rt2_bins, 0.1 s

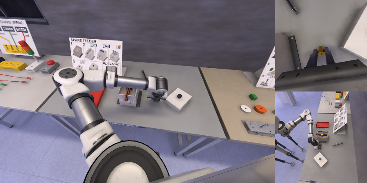R 626 -221 36, 36 -13 -93, -35 -94 0, 24. Base. Camera 246 -17 582, 64 -14 -75, -22 -98 0

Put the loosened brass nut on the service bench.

0 125 130 128 134 145 128 221 128 128 128
